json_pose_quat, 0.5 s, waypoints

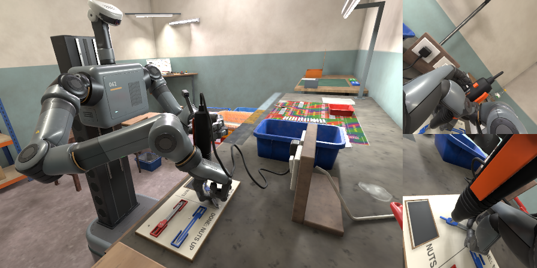R 644 -266 12, -1 -1 -100, 84 54 -2, 0, tips 17 34 108, 24 53 109, 6 45 63, -13 39 58. L 600 -226 185, 14 -99 1, -99 -14 -5, 37, tips 18 -20 124, 26 -74 125, 6 -74 124, -13 -37 60. Base. Camera 816 -664 370, -42 83 -37, 90 43 -5
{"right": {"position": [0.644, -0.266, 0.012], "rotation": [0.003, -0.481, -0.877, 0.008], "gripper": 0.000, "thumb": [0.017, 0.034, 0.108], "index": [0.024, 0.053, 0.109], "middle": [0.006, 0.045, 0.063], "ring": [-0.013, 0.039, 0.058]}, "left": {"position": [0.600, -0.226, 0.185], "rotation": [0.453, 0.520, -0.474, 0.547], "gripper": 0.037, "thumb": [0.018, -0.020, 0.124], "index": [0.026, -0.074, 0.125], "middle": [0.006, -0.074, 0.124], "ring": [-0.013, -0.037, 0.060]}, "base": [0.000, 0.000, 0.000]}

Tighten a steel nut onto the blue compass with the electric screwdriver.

{"right": {"position": [0.643, -0.266, 0.012], "thumb": [0.018, 0.042, 0.104], "index": [0.024, 0.046, 0.104], "ring": [-0.013, 0.040, 0.058]}, "left": {"position": [0.599, -0.226, 0.186], "rotation": [0.453, 0.519, -0.474, 0.548], "gripper": 0.022, "thumb": [0.023, -0.057, 0.112], "index": [0.024, -0.056, 0.120], "middle": [0.006, -0.057, 0.118]}}
